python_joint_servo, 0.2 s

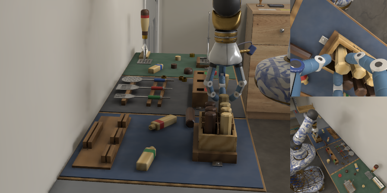R joints 2 39 56 120 -45 46 -13, 340 267 124, -2 0 -100, -8 100 0, 30, tips 0 -23 145, 21 10 146, -21 10 146. Torso joints 576. Base. Camera 411 1467 512, 11 -94 -32, -99 -12 0
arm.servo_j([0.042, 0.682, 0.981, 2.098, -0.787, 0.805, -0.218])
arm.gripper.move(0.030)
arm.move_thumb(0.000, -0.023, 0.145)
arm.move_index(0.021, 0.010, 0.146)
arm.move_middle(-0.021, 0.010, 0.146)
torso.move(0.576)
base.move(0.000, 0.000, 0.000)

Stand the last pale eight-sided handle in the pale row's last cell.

arm.servo_j([0.027, 0.694, 0.962, 2.101, -0.803, 0.789, -0.206])
arm.gripper.move(0.016)
arm.move_index(0.018, 0.010, 0.145)
arm.move_middle(-0.017, 0.010, 0.145)
